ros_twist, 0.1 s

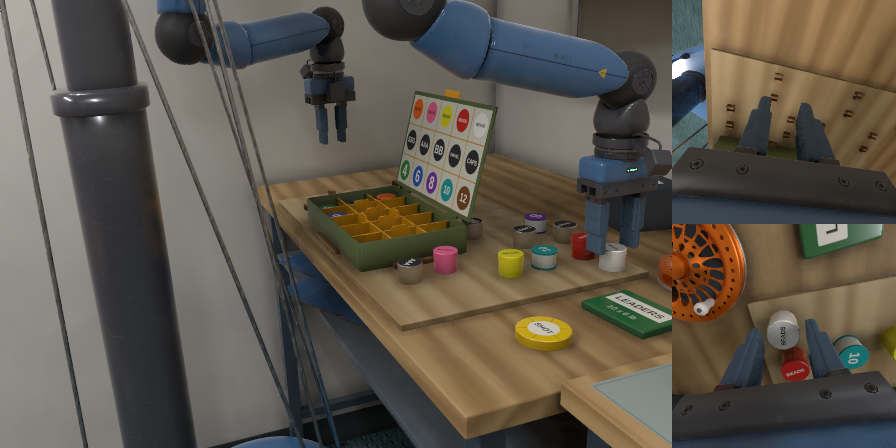R 533 -260 51, 0 0 -100, -100 -2 0, 46. L 309 324 135, 0 0 -100, 100 6 0, 29. Base. Camera -80 -958 376, 27 91 -31, 95 -31 -6

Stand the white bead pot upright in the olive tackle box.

right_twist: {linear: {x: 0.000, y: 0.000, z: 0.000}, angular: {x: 0.00, y: 0.00, z: 0.00}}
right_gripper: {position: 0.006}
left_twist: {linear: {x: 0.000, y: 0.000, z: 0.000}, angular: {x: 0.00, y: 0.00, z: 0.00}}
left_gripper: {position: 0.029}
cmd_vel: {linear: {x: 0.000, y: 0.000}, angular: {z: 0.00}}
